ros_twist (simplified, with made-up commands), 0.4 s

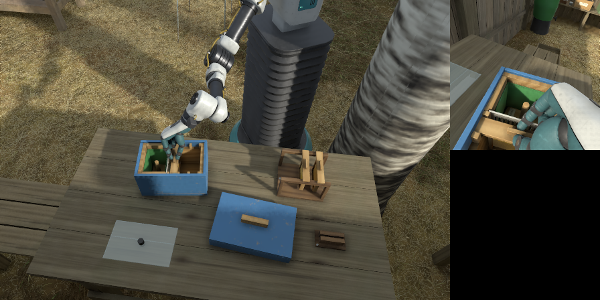R 455 -706 142, 39 -17 -91, -43 -90 -2, 2, tips 15 32 124, 16 53 126, 6 45 63, -10 42 56, -22 42 51. Base. Camera 1120 -771 1037, -56 22 -80, 35 93 1

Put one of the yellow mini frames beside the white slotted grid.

twist: {linear: {x: 0.000, y: 0.002, z: -0.021}, angular: {x: 0.00, y: 0.00, z: 0.00}}
gripper: {position: 0.001}
thumb: {thumb_x: -0.001, thumb_y: 0.000, thumb_z: 0.002}
index: {index_x: 0.000, index_y: 0.002, index_z: 0.003}
middle: {middle_x: 0.000, middle_y: 0.000, middle_z: 0.000}
ring: {ring_x: 0.000, ring_y: 0.000, ring_z: 0.000}
little: {little_x: -0.001, little_y: -0.003, little_z: 0.003}
cmd_vel: {linear: {x: 0.000, y: 0.000}, angular: {z: 0.000}}
